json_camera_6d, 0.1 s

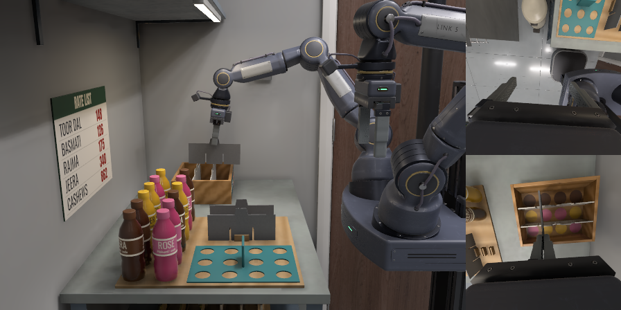R -65 -47 1571, -15 96 23, 3 -23 97, 2. L 261 -22 842, 2 97 23, 5 -23 97, 110. Base. Camera 510, -2 -97 -23
{"right": {"position": [-0.065, -0.047, 1.571], "rotation": [-0.989, -0.151, -0.001, 0.033, -0.226, 0.974], "gripper": 0.002}, "left": {"position": [0.261, -0.022, 0.842], "rotation": [-0.999, 0.009, 0.050, 0.046, -0.227, 0.973], "gripper": 0.110}, "base": [0.000, 0.000, 0.000]}

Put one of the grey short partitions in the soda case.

{"right": {"position": [-0.084, -0.067, 1.621], "rotation": [-0.986, -0.168, -0.005, 0.033, -0.225, 0.974], "gripper": 0.000}, "left": {"position": [0.261, -0.022, 0.842], "rotation": [-0.999, 0.009, 0.049, 0.046, -0.227, 0.973], "gripper": 0.110}, "base": [0.000, 0.000, 0.000]}
